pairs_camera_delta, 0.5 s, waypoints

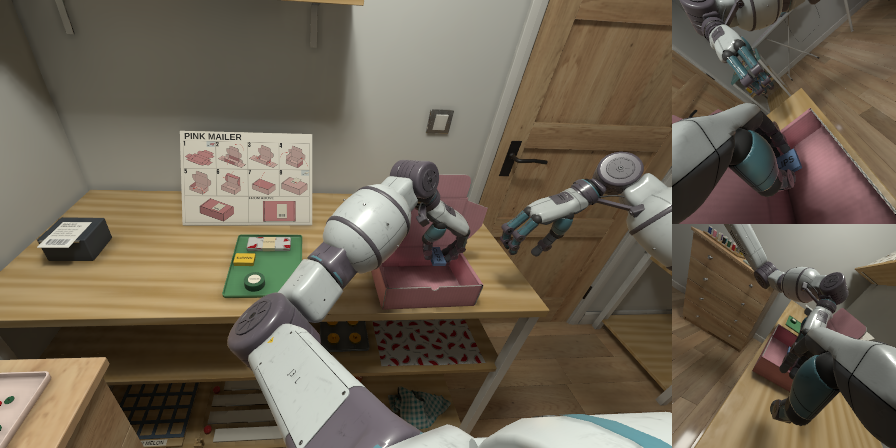R 477 60 845, -23 81 54, -97 -15 -19, 50, tips 21 23 153, 30 93 155, 6 93 155. L 272 80 887, -8 75 66, -99 0 -12, 30, tips 21 -32 153, 30 -82 155, 6 -83 154. Base. Camera 649, 6 -82 -56

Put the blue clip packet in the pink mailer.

R: position x=-1 y=+0 z=+0 rotation rx=-0.1 ry=+0.1 rz=-0.1 grip=+1 thumb thumb_x=+0 thumb_y=-1 thumb_z=+0 index index_x=+0 index_y=+0 index_z=+0 middle middle_x=+0 middle_y=+0 middle_z=+0 | L: position x=-7 y=+53 z=+49 rotation rx=+0.3 ry=+0.0 rz=-0.3 grip=-15 thumb thumb_x=+2 thumb_y=-9 thumb_z=-2 index index_x=-1 index_y=+6 index_z=-2 middle middle_x=+0 middle_y=+4 middle_z=-1 | base forward=+0 left=+0 turn_left=+0.0
